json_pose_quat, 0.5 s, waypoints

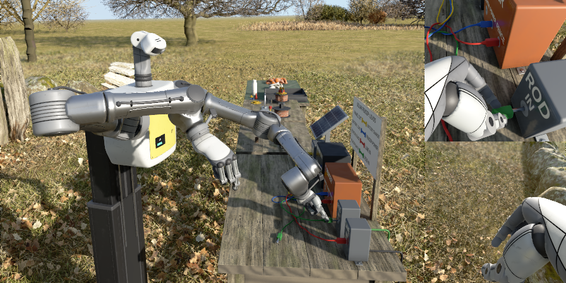R 495 -351 373, 14 21 -97, 83 -55 0, 17, tips 15 28 134, 16 74 136, 7 47 80, -11 43 71. L 727 129 63, 62 -5 -78, 26 -93 26, 1, tips 17 -39 134, 17 -64 135, 7 -49 68, -11 -46 60. Base. Camera 812 -1343 812, -33 90 -29, 94 34 -2
{"right": {"position": [0.495, -0.351, 0.373], "rotation": [0.060, -0.874, -0.469, -0.112], "gripper": 0.017, "thumb": [0.015, 0.028, 0.134], "index": [0.016, 0.074, 0.136], "middle": [0.007, 0.047, 0.080], "ring": [-0.011, 0.043, 0.071]}, "left": {"position": [0.727, 0.129, 0.063], "rotation": [0.083, 0.929, 0.166, 0.320], "gripper": 0.001, "thumb": [0.017, -0.039, 0.134], "index": [0.017, -0.064, 0.135], "middle": [0.007, -0.049, 0.068], "ring": [-0.011, -0.046, 0.060]}, "base": [0.000, 0.000, 0.000]}

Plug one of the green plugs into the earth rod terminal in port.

{"right": {"position": [0.494, -0.351, 0.374], "gripper": 0.016, "thumb": [0.015, 0.027, 0.134], "middle": [0.007, 0.047, 0.079]}, "left": {"position": [0.747, 0.133, 0.063], "gripper": 0.000, "thumb": [0.020, -0.073, 0.118], "index": [0.024, -0.029, 0.116], "middle": [0.007, -0.048, 0.068], "ring": [-0.011, -0.046, 0.061]}}
